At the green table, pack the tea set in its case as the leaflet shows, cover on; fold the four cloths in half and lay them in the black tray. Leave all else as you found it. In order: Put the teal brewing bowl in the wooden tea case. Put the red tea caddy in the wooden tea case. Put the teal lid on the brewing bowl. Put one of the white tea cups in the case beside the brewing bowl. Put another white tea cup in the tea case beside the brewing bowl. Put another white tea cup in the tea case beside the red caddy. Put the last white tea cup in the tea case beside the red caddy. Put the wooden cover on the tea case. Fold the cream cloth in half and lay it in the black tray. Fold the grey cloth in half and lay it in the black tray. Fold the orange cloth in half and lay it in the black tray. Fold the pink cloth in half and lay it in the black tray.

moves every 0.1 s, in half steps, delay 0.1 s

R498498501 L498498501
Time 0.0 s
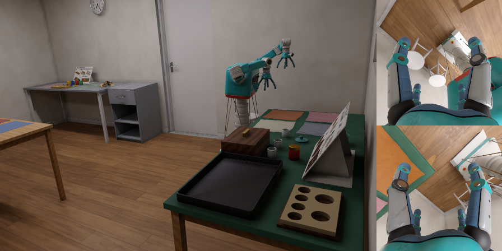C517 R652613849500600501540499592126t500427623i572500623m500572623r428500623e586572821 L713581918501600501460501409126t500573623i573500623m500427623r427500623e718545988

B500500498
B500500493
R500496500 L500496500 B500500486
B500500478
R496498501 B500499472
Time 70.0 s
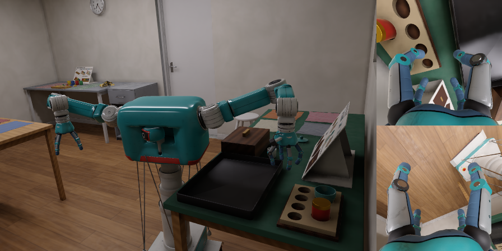C517 R349613569501600500595499468126t500427623i572500623m500572623r428500623e317570633 L583619502501600500400501505074t500544623i544500623m500456623r456500623e597565574

hold
hold
hold
B500500502
B500500509
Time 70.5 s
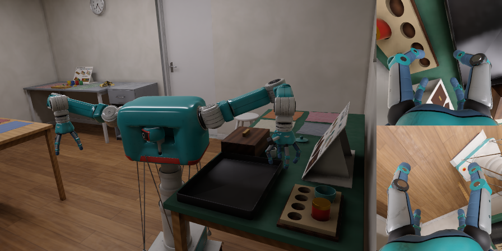C517 R349613569501600500595499468126t500427623i572500623m500572623r428500623e317570633 L583619503500600500400500505074t500544623i544500623m500456623r456500623e597565575

B500500520
B500500530
R502498501 L501498502 B500501538
L502498501 B500502546
R501498498 B500503556
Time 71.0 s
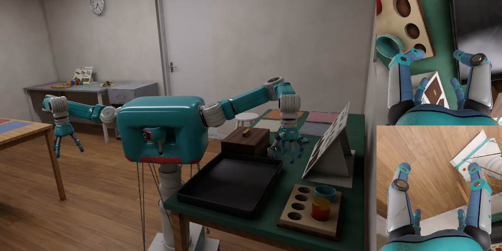C517 R353613558501600501597499478126t500427623i572500623m500572623r428500623e315570621 L592619516500600500400500496074t500544623i544500623m500456623r456500623e599565586

B500504563
L499498502 B501505569
B501506574
R501498498 B500507577
L500498500 B500509578
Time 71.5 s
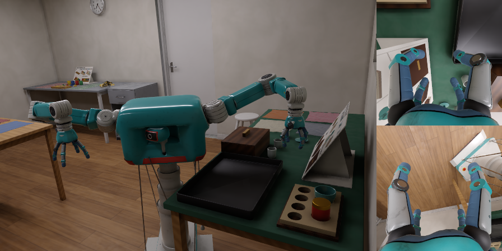C517 R368613533501600501600499502126t500427623i572500623m500572623r428500623e315571586 L609619551500600500404500471074t500544623i544500623m500456623r456500623e599565619

B500511580
R502498501 L502500501 B501513581
B502514580
B503516575
B502518567
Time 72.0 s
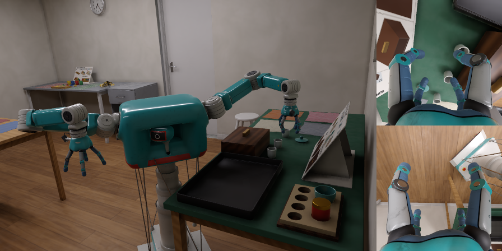C517 R393613508500600501595499532126t500427623i572500623m500572623r428500623e327571543 L618619598500600500417500444074t500544623i544500623m500456623r456500623e588565659

B501519559
L498496499 B501521554
B501522549
L502498499 B500523539
B499524531
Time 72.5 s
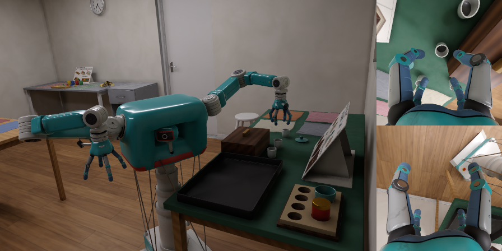C517 R417613494500600501585499552126t500427623i572500623m500572623r428500623e345571512 L617619631500600500432500427074t500544623i544500623m500456623r456500623e572565686

R498498501 B499525525
L502500501 B499526518
L501500498
R498498501 L499496498
hold
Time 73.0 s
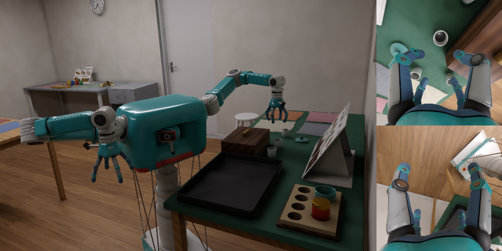C517 R423613491500600501582499557126t500427623i572500623m500572623r428500623e353571503 L615619639500600500436500423074t500544623i544500623m500456623r456500623e566565693

hold
hold
hold
hold
L518498509t500492500i492500500m500508500r508500500 B500500500
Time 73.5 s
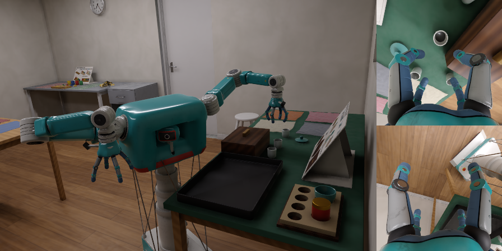C517 R423613491500600501582499557126t500427623i572500623m500572623r428500623e353571503 L615619639500600500436500423074t500544623i544500623m500456623r456500623e566565693

L539500516t500488500i488500500m500512500r512500500
L560508517t500498500i497500500m500503500r503500500
R501496502 L569514530t500493499i489500498m500511498r511500498
R501496502 L574520534t500498500i498500500m500502500r502500500
R502498499 L576526526t500492498i490500498m500510498r510500498
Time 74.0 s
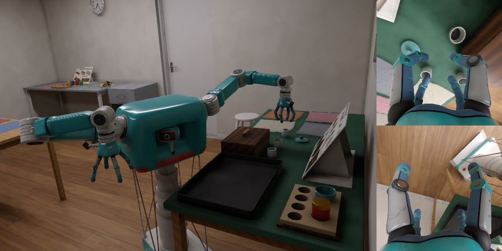C517 R423613491500600501582499557126t500427623i572500623m500572623r428500623e353571502 L629621644499600500436500423055t500534623i534500622m500467622r467500622e571564689

L576532520t500498501i499500501m500500501r500500501
L571538514499500498500t500495499i493500499m500507499r507500499
R497498503 L564550508t500501501i502500501m500498501r498500501
L555556502
R496498501 L542548496
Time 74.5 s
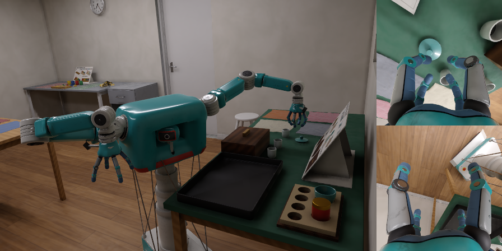C517 R424613491500600501582499557126t500427623i572500623m500572623r428500623e353571502 L648634648499600500436499423045t500530623i529500622m500471622r471500622e581566679

L528534497
L512516501
hold
hold
hold
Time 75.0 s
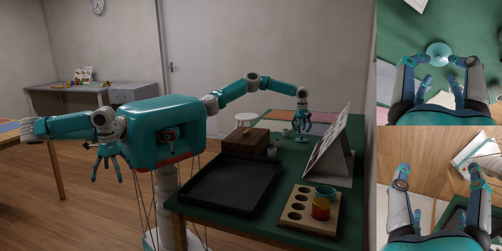C517 R423613491500600501582499557126t500427623i572500623m500572623r428500623e353571503 L653640648500600500436500423049t500531623i531500623m500469623r469500623e587569672

L500498500
L500500500t500497500i496500500m500503500r503500500
L499506502t500496499i494500499m500506499r505500499
L499514502t500497500i497500500m500502500r502500500
L500522500t500495498i493500498m500507498r506500498
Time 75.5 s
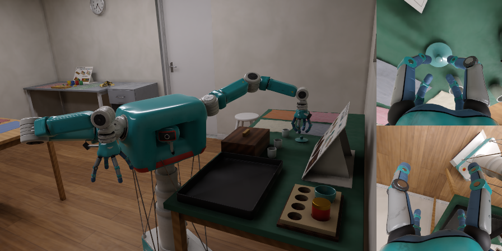C517 R423613491500600501582499557126t500427623i572500623m500572623r428500623e353571503 L654642648500600500436500423043t500528623i528500623m500472623r472500622e587569672

L500530500t500489497i485500495m500515495r515500495
L502532501t500499500i498500500m500502500r502500500
L501530502t500504502i506500502m500495502r495500502
L499524502i509500503r492500503
L500516500
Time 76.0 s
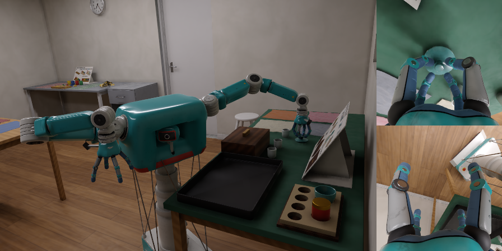C517 R423613491500600501582499557126t500427623i572500623m500572623r428500623e353571503 L654651648500600500436500423039t500526623i525500623m500475622r474500622e589571670

L500508500
hold
hold
hold
hold
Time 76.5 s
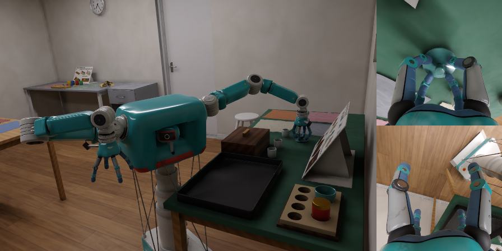C517 R423613491500600501582499557126t500427623i572500623m500572623r428500623e353571503 L654652648500600500436500423041t500527623i527500623m500473623r473500623e589572670

hold
hold
L498496499
hold
hold
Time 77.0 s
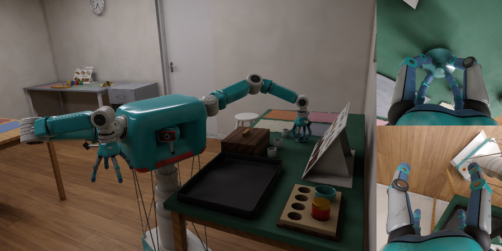C517 R423613491500600501582499557126t500427623i572500623m500572623r428500623e353571503 L654652648500600500436500423041t500527623i527500623m500473623r473500623e589572670

hold
Lt500495500i495500500m500504500r504500500
hold
Lt500495500i495500500m500504500r504500500
Lt500495500i495500500m500504500r504500500
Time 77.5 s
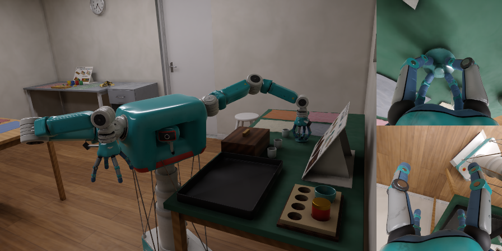C517 R423613491500600501582499557126t500427623i572500623m500572623r428500623e353571503 L654652648500600500436500423033t500523623i523500623m500476623r476500623e589572670

Lt500495500i495500500m500504500r504500500
Lt500495500i495500500m500504500r504500500
Lt500495500i495500500m500505500r504500500
Lt500495500i495500500m500505500r504500500
Lt500495500i495500500m500505500r504500500
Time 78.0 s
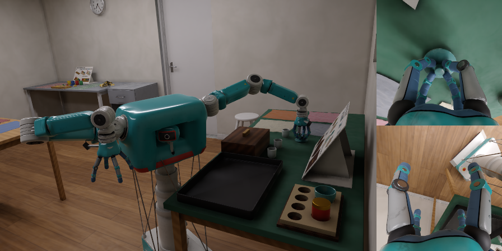C517 R423613491500600501582499557126t500427623i572500623m500572623r428500623e353571503 L654652648500600500436500423020t500516624i517500623m500482623r481500623e589572670

Lt500500499i495500500m500505500r505500500
Lt500501499i494500500m500505500r505500500
Li499500499m500505500r505500500
Lt500497499i495500498m500503498r503500499
Lt500492496i488500493m500510494r510500494
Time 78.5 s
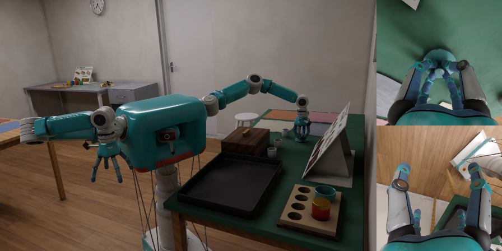C517 R423613491500600501582499557126t500427623i572500623m500572623r428500623e353571503 L654652648500600500436500423016t500516623i515500624m500486624r486500624e589571670

Lt500487494i481500489m500517490r517500490
Lr516500491
Lt500491496i485500492m500513493r512500493
hold
hold
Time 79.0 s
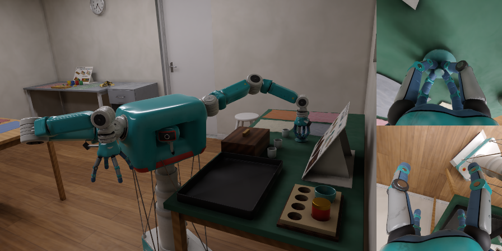C517 R423613491500600501582499557126t500427623i572500623m500572623r428500623e353571503 L654652648500600500436500423013t500514623i513500623m500487622r487500622e589572670

L499478502
L498456501
L490434497
L483420494t500490495m500514493r513500493
L470418490t500489494i483500491m500515492r515500492
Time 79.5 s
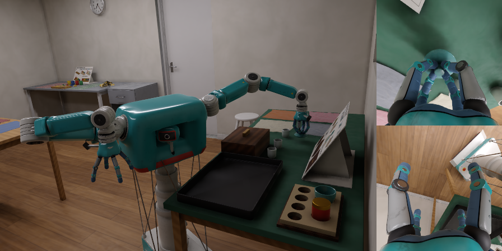C517 R423613491500600501582499557126t500427623i572500623m500572623r428500623e353571503 L652642647500600500436500423013t500514623i513500623m500487622r486500622e587569672

L454428486t500488493i481499489m500517490r517499491
L443438481t500487493i480499489m500518490r518499490
L438446476r517499490e470496536
L431456472r517499490e470502536
L428466469
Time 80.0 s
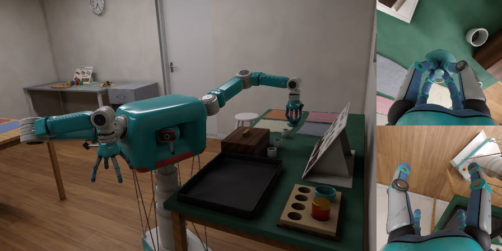C517 R423613491500600501582499557126t500427623i572500623m500572623r428500623e353571503 L639624642501600500436500423013t500513622i513500623m500487623r487500622e578565682

L424474466
L427482463
L440488468501500502500
L458494479
L478496490
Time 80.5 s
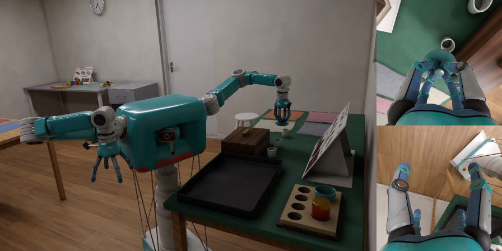C517 R423613491500600501582499557126t500427623i572500623m500572623r428500623e353571503 L620619633501600501436501423013t500513622i513500623m500487623r487500622e572565688

Li480499489r517499491
L500498500i480499489r517499491
Li480499489r517499491
Li480499488r517499490
Li480498488r517498490
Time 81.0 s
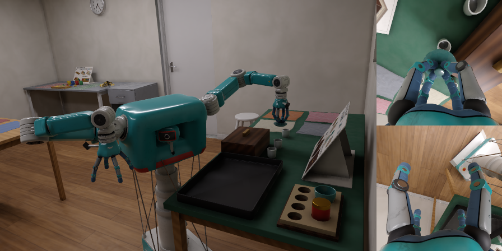C517 R423613491500600501582499557126t500427623i572500623m500572623r428500623e353571503 L619619632500600500436500423013t500513622i513500623m500487623r487500622e572565689

Li480498488r517498490 B500500497
Li480498488r517498490 B499500488
Li480498488r517498491 B499500475
L498496501i480498488r517498491 B498500464
L499496498500502500500i480498488r517498491 B497499453
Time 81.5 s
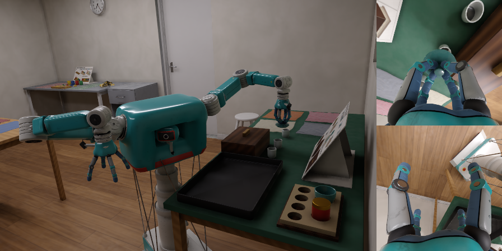C517 R416613494500600501586499552126t500427623i572500623m500572623r428500623e346571511 L620619623500600500431500427013t500513622i513500623m500487623r487500622e577565682

R498498499 L499498496i480498488r517498491 B497498443
Li480498488r516498491 B497497434
Li480498488r516498491 B497496428
R499498502 L501496498i480498488m499518490r516498491 B497495423
Li480498488m499518490r517498491 B496493422
